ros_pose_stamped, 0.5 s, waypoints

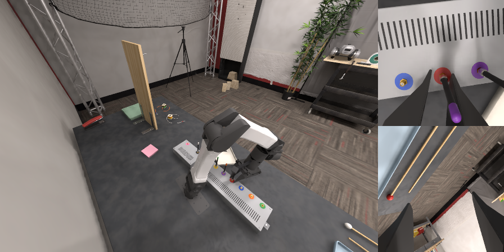R 363 -298 176, 74 4 -67, 37 81 46, 75. L 242 212 65, -31 8 -95, 19 98 2, 24. Camera -112 70 656, 44 63 -64, 82 -57 0
right_pose: {position: {x: 0.3633, y: -0.2983, z: 0.1761}, orientation: {x: 0.276, y: 0.871, z: 0.144, w: 0.379}}
right_gripper: {position: 0.0750}
left_pose: {position: {x: 0.2424, y: 0.2120, z: 0.0647}, orientation: {x: -0.094, y: -0.983, z: -0.024, w: 0.158}}
left_gripper: {position: 0.0239}

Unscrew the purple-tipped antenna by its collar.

right_pose: {position: {x: 0.3634, y: -0.2982, z: 0.1761}, orientation: {x: 0.277, y: 0.871, z: 0.144, w: 0.379}}
left_pose: {position: {x: 0.2422, y: 0.2111, z: 0.0645}, orientation: {x: -0.532, y: -0.830, z: -0.094, w: 0.135}}
